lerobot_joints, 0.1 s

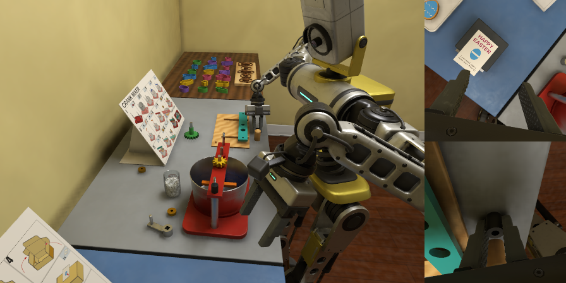R joints 75 134 -121 123 -79 53 -106, 83 -425 18, 5 35 -93, -99 15 0, 19. L joints 95 84 -68 114 91 -95 -140, 406 389 302, 38 -1 -93, 16 -99 7, 64. Torso joints 469. Base. Camera 567 745 705, -19 -84 -52, -98 22 0
{"right_j1.pos": 75.4, "right_j2.pos": 134.1, "right_j3.pos": -120.8, "right_j4.pos": 123.0, "right_j5.pos": -79.3, "right_j6.pos": 52.9, "right_j7.pos": -106.2, "right_grip.pos": 17, "left_j1.pos": 94.7, "left_j2.pos": 84.2, "left_j3.pos": -67.9, "left_j4.pos": 114.4, "left_j5.pos": 90.8, "left_j6.pos": -94.7, "left_j7.pos": -140.2, "left_grip.pos": 58, "t1.pos": 469.1, "forward.pos": 0.0, "left.pos": 0.0, "turn_left.pos": 0.0}

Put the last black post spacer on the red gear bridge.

{"right_j1.pos": 75.2, "right_j2.pos": 134.1, "right_j3.pos": -120.3, "right_j4.pos": 123.2, "right_j5.pos": -79.1, "right_j6.pos": 53.2, "right_j7.pos": -106.1, "right_grip.pos": 0, "left_j1.pos": 94.7, "left_j2.pos": 84.2, "left_j3.pos": -67.9, "left_j4.pos": 114.4, "left_j5.pos": 90.8, "left_j6.pos": -94.7, "left_j7.pos": -140.2, "left_grip.pos": 58, "t1.pos": 469.1, "forward.pos": 0.0, "left.pos": 0.0, "turn_left.pos": 0.0}
